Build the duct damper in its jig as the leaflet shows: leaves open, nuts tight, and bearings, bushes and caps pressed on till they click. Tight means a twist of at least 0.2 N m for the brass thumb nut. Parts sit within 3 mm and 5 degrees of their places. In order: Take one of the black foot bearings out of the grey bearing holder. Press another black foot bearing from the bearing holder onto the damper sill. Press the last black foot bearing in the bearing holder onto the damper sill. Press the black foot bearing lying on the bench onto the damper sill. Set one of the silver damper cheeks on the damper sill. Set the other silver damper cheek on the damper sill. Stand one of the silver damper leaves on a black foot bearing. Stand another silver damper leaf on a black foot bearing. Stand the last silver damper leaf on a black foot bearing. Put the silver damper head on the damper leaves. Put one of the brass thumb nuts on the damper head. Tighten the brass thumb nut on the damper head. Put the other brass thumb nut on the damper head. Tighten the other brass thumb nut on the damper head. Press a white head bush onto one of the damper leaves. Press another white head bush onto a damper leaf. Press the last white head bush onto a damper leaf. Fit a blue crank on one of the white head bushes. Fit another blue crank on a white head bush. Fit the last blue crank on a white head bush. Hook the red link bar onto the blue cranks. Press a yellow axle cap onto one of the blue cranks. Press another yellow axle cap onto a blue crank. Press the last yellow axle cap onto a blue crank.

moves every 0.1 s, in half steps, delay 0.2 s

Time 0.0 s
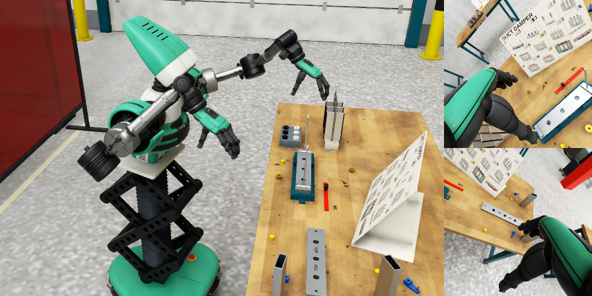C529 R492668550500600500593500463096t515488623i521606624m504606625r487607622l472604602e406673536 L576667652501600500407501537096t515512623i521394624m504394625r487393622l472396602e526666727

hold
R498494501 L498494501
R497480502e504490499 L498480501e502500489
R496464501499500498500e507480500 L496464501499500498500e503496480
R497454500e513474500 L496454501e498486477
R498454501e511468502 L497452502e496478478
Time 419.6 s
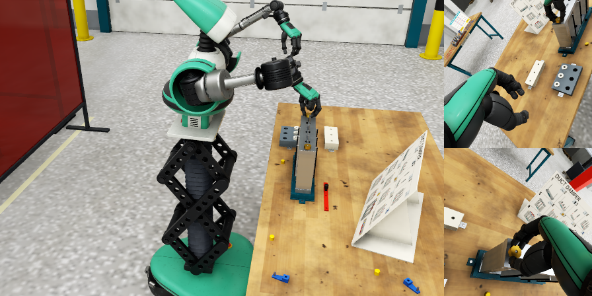C529 R583697679501600499580499440018t514530624i524561625m506563625r490543556l478542551e541632615 L571665774500600500429500571029t515475625i524432625m507431625r490460566l478461560e488661808

R503498500497582500500
R500500500498554501500
R500498500498524501500
Rt505515495
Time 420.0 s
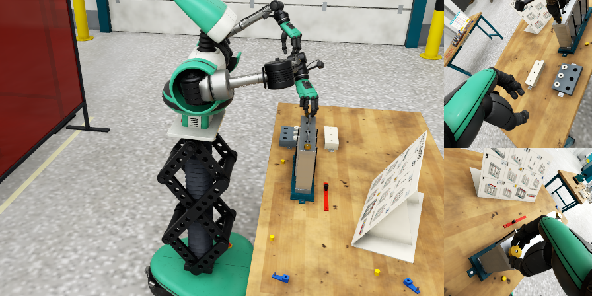C529 R583698679501600498525498403017t513531624i524562625m506564626r490543556l478542551e544640627 L572665774500600500429500571029t515475625i524432625m507431625r490460566l478461560e488661808

hold
hold
Rt502508498i499498499m500496498
Rt499500500i500499500m500500501
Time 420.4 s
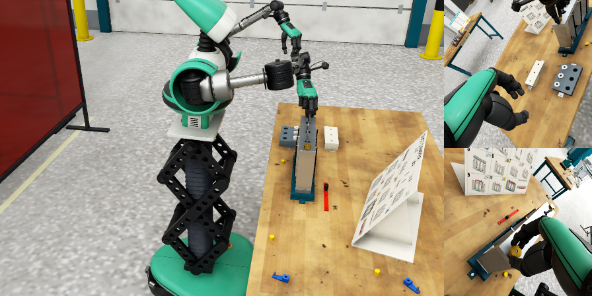C529 R583698679500600498519498402017t514531624i524562625m506564626r490543556l478542551e544640628 L571665774500600500429500571029t515475625i524432625m507431625r490460566l478461560e488661808

Rt499499500i500501500m500501500
Rt500499500i500501500m500502500
Rt500499500i500502500m500502499
Rt501498500i500503500m500503500
Rt501497500i500504500m500503500
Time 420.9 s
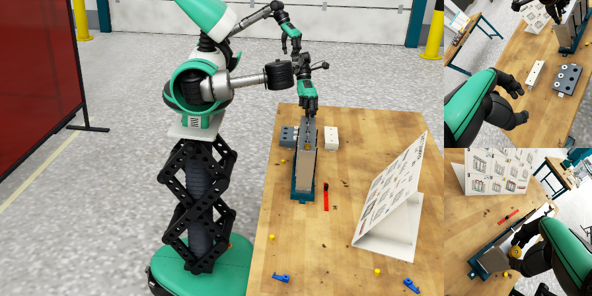C529 R583697679500600498520498402023t513528624i524564625m506567625r490543556l478542551e544640628 L572665774500600500429500571029t515475625i524432625m507431625r490460566l478461560e488661808

Rt501497500r500499502l500499501
Rt501498500i500502500r500498504l501498503
Rr500497505l501498505
Ri500501500r500499506l500499503
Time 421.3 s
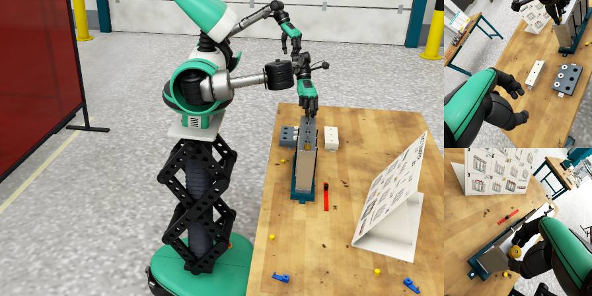C529 R583697679500600498520498402028t514525624i524568625m506569626r490542558l478541552e544640628 L572665774500600500429500571029t515475625i524432625m507431625r490460566l478461560e488661808

Rt501500500
R499500498500488500500r500501503l500500502
R499502498501462502500r500500502
R500500500501434502500r500500502e492464459
